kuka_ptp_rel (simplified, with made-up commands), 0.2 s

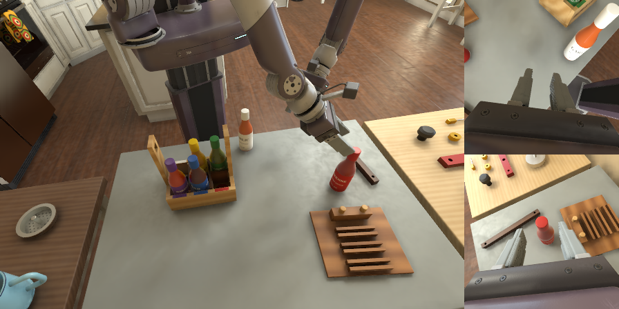R joints -26 40 48 63 127 22 33, 543 123 198, 45 56 -70, 78 -63 0, 56. L joints 25 39 49 99 86 41 -10, 334 157 136, 16 -65 -74, -97 -23 0, 32. Torso joints 878. Base. Camera 755 -290 614, -59 29 -75, 51 86 -7

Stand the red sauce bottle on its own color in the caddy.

R: PTP_REL {A1 -0.36, A2 2.09, A3 -0.92, A4 -1.50, A5 -0.11, A6 -0.35, A7 0.45}
L: PTP_REL {A1 0.01, A2 0.03, A3 -0.04, A4 -0.02, A5 -0.07, A6 0.00, A7 0.06}
